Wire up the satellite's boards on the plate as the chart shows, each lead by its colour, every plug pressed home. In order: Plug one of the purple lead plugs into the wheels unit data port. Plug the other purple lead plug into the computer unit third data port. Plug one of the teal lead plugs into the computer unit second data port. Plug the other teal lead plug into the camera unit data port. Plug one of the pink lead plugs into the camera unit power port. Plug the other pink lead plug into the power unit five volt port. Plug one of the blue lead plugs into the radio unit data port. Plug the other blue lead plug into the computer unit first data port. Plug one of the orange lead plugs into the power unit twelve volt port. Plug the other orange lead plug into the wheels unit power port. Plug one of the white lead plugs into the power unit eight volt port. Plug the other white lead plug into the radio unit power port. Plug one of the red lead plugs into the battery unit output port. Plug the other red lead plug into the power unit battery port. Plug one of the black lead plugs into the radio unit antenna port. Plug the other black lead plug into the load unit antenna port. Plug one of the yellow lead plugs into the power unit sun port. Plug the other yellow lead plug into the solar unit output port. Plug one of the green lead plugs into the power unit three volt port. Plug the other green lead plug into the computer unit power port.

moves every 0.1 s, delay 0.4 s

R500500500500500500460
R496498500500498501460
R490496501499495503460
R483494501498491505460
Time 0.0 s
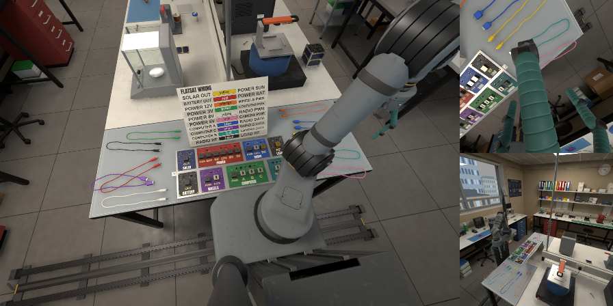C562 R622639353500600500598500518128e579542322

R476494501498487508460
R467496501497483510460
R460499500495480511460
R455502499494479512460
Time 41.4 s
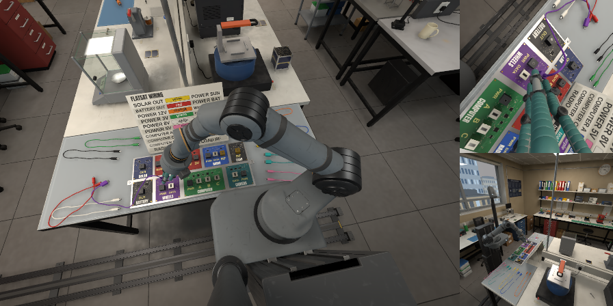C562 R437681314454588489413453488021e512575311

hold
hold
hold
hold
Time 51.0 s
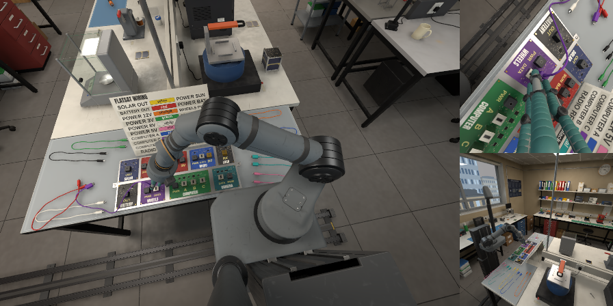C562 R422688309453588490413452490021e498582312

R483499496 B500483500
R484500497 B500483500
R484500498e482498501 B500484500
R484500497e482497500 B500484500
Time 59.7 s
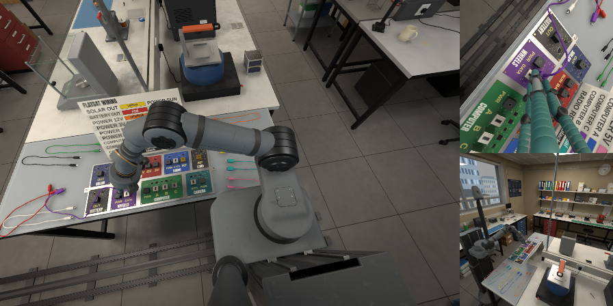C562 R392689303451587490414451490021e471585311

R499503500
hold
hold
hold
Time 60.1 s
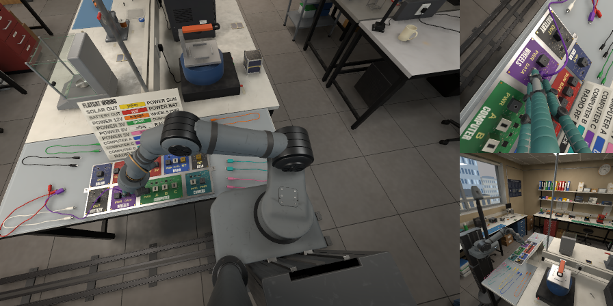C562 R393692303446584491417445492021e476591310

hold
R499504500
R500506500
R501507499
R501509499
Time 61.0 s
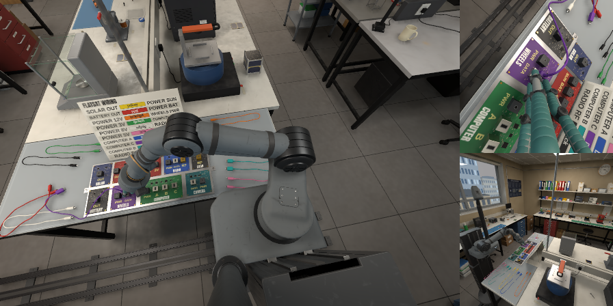C562 R393693303445583491417444492021e477593310

R501511499
hold
hold
hold
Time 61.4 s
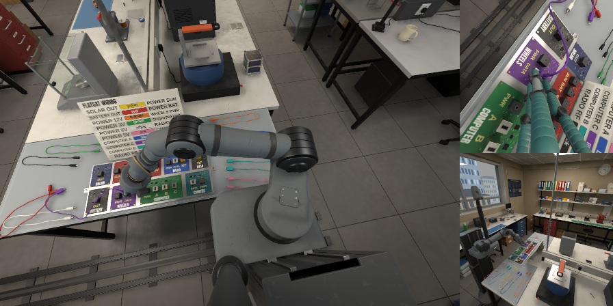C562 R393694303444583491418444492021e478595310

R500505500
R500500500
R499499500
R500499500
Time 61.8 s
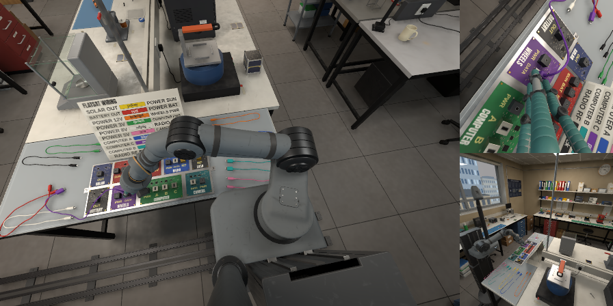C562 R392694303444582492418443492021e478595310

hold
R500499500
hold
hold
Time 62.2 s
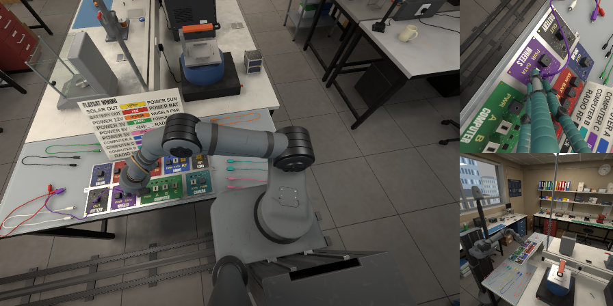C562 R393694302446584491417446492021e477593310

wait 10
R500499500500500500512
hold
hold
R501502500
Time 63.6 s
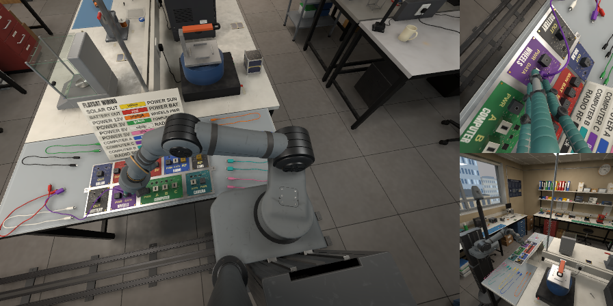C562 R393694302446584491417446492021e477593310

hold
R501499500
R502495500
R506491500
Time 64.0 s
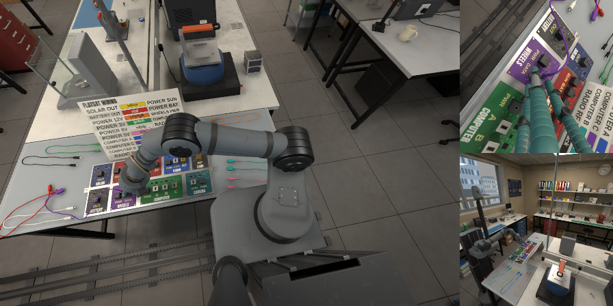C562 R393694303446584491417445492033e476593310

R512487501
R518481503
R521478503
R517471502
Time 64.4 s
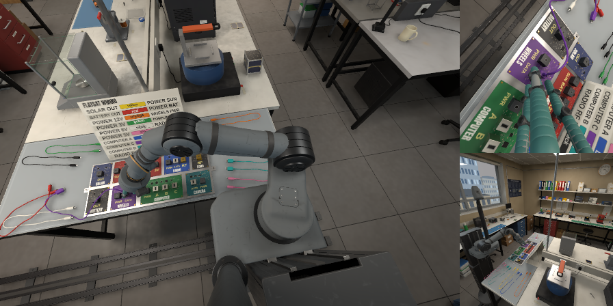C562 R394693303446584491417445492033e477592310

R510463502
R509454503500497497500
R515448506501495494500
R528458512502491488500
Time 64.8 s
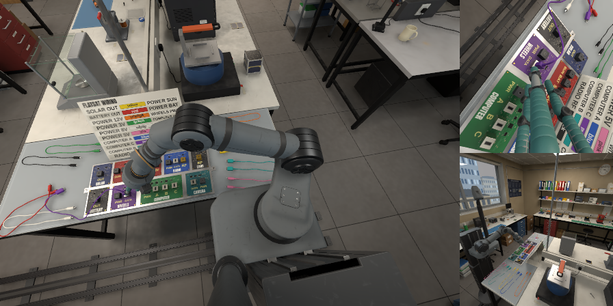C562 R401684304446584491417445492033e484585310

R542476518504487481500
R552490523506485478500e500477511
R557495524507486477500e500483508
R555497521508488478500
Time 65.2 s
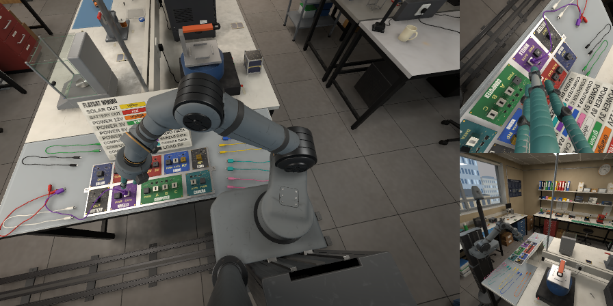C562 R408664306451586490415450486033e490567312

R549498518508490481500
R539499514507493485500
R528500510506495488500
R517501506504497492500
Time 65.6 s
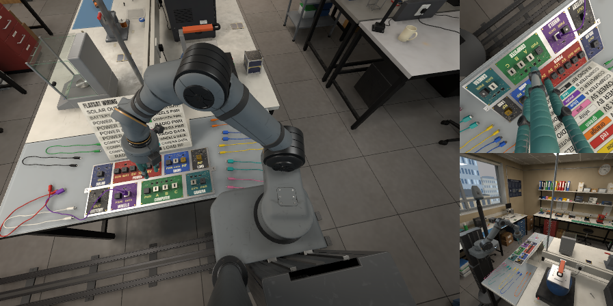C562 R430660315481598491409479465033e493557316

hold
hold
hold
hold
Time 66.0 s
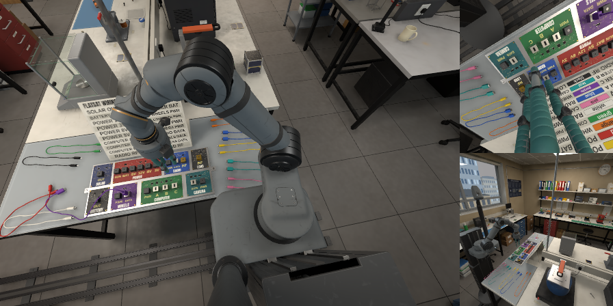C562 R445659321500600499411500455033e494554316

B500503500
B500508500
R499500500 B500514500
B499519500
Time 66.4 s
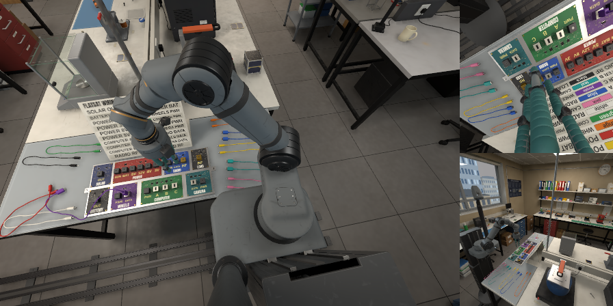C562 R446659321502600500411502455033e493554316

B499524500
B500528500
B500533499
B500537499
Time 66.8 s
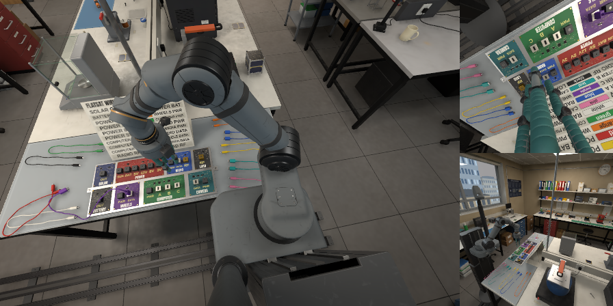C562 R446659321502600500411502455033e494554316

B499542500
B499546500
B500550499
B499553499
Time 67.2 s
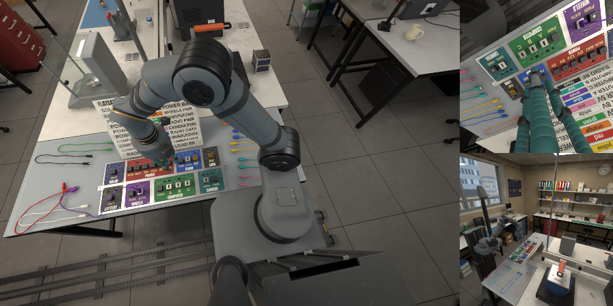C562 R446659321502600500411502455033e495554316

B499557500
B500561500
B499563499
B499565499
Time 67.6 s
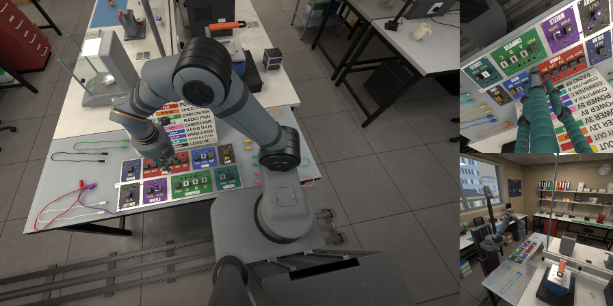C562 R446659321502600500411502455033e496554316

B499568499
B499570499
B499572500
B498573500
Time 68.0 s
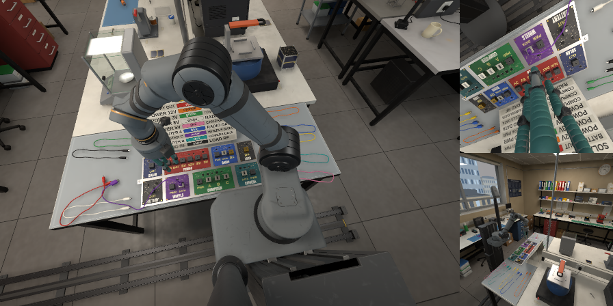C562 R446659321502600500411502455033e493554316

B499574499
B499574499
B498575499
B499575499
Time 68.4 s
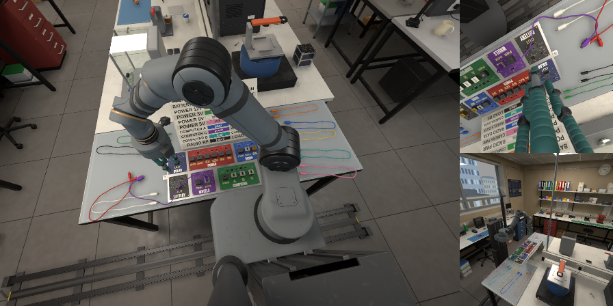C562 R446659321502600500411502455033e497554316

B499574499
B498573500
B498572500
B499571499
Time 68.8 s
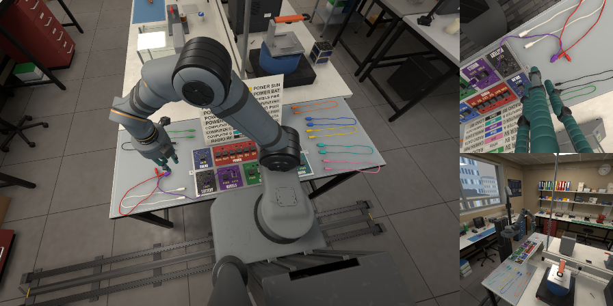C562 R446659321502600500411502455033e497554317

B499569499
B498566499
B498565499
B499562500
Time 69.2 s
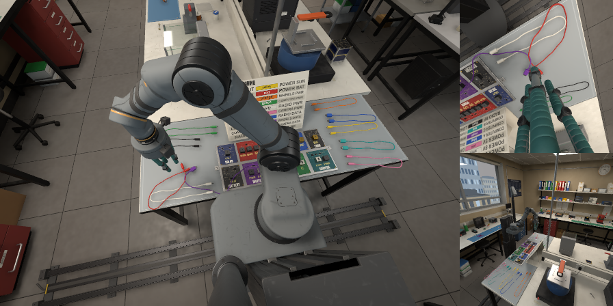C562 R446659321502600500411502455033e497554317

B499558500
B499555499
B499551499
B498547500
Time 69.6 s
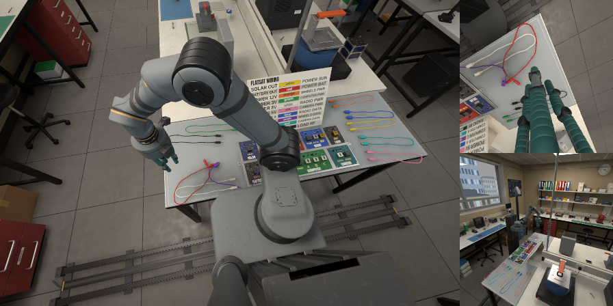C562 R446659321502600500411502455033e497554317

B499543500
B500539500
B499535499
B499530499
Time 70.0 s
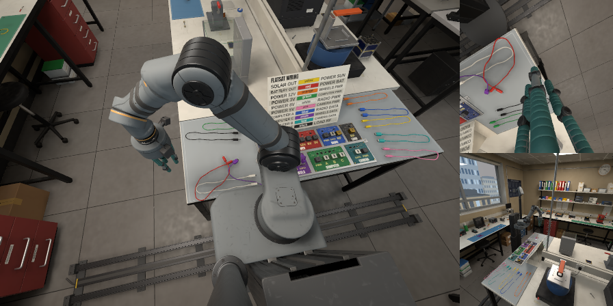C562 R446659321502600500411502455033e496554316

B499525500
B499520500
B500516500
B500511500
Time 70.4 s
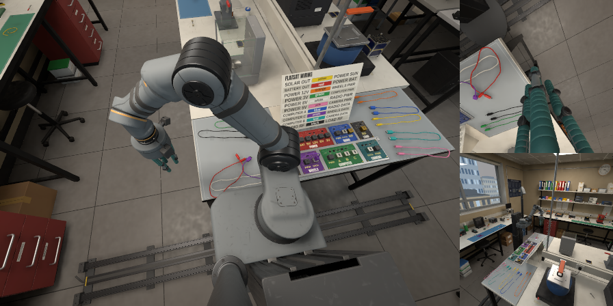C562 R446660321502600500411502455033e495554316

hold
hold
hold
hold
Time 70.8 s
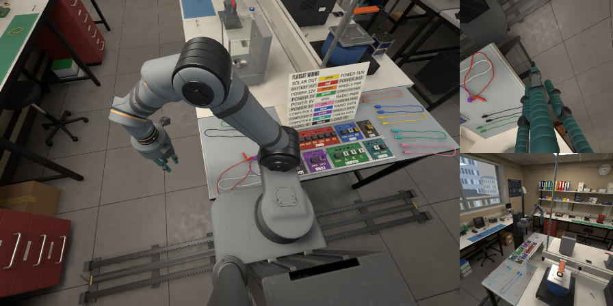C562 R446659321502600500411502455033e494554316

hold
hold
hold
hold
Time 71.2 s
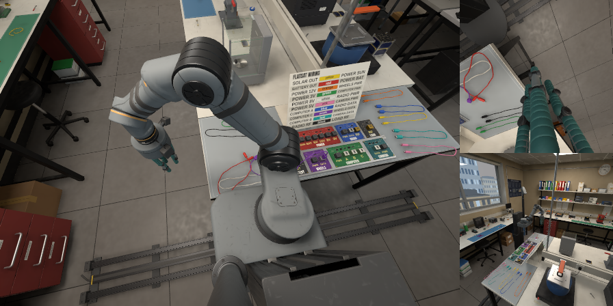C562 R446659321502600500411502455033e493554316

hold
hold
R509500503502497497500
R521500507504495493500
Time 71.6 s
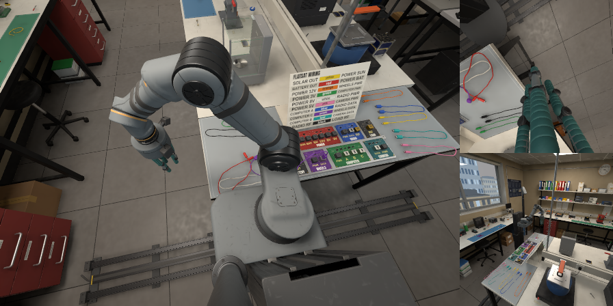C562 R446659321502600500411502455033e493554316

R532499510506494489500
R542499513508494486500
R553500516511495482500
R562501518514495479500
R564501517515496478500
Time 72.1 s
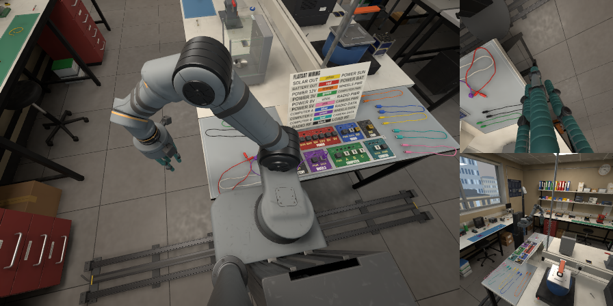C562 R450659322507600503413507452033e494553315

R565501516515497477500
R564505516516498477500
R563511515516500477500e475527490
R558523513514501479500
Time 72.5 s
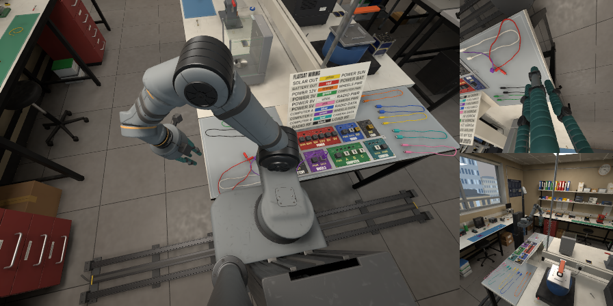C562 R472660329530593519422536448033e494552313

R552534511512502481500
R541544508509502485500
R532551506507503489500
R525549505505503493500
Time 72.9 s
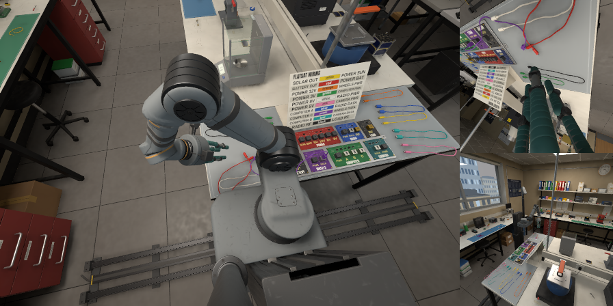C562 R499662337556572540441569459033e487558309

R518543505502502496500
R512533504500501499500
R508523502
R504512501500500501500
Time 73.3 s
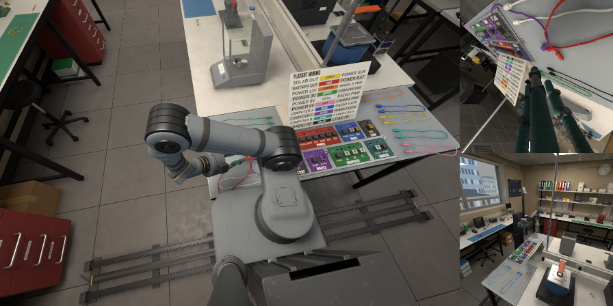C562 R518680341573550547458587473033e471585307

R500504500
R499501500
Re507497502
hold
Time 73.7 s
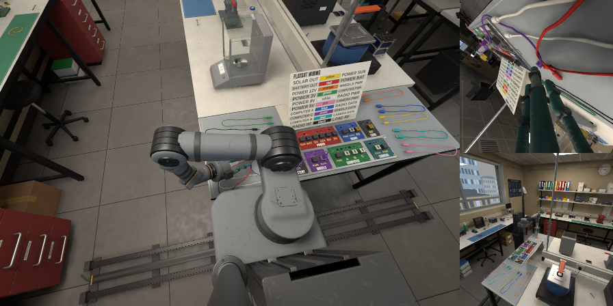C562 R524694342576545547462589476033e467604308

hold
R506501504497496503500
R512504508495492506500e521487499
R516504509494490507500
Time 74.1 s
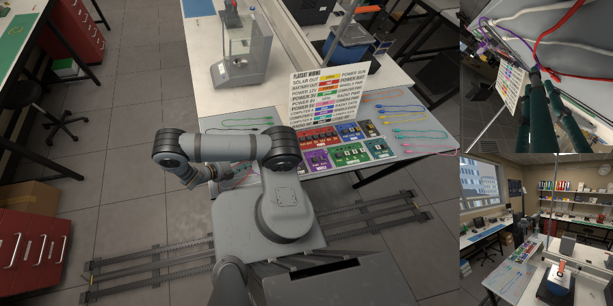C562 R524696343576545547462589477033e467604308

R515504508494490507500
R512505507495491506500
R511505507495492505500
R511504507495492505500
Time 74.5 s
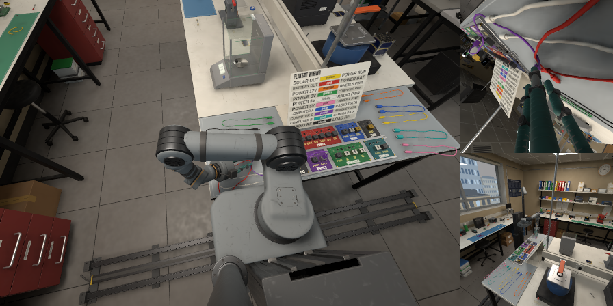C562 R527697344571550550459587471033e472602308

R511504506495493505500
R510506505496494504500
R506507504498496503500
R505508502499498501500
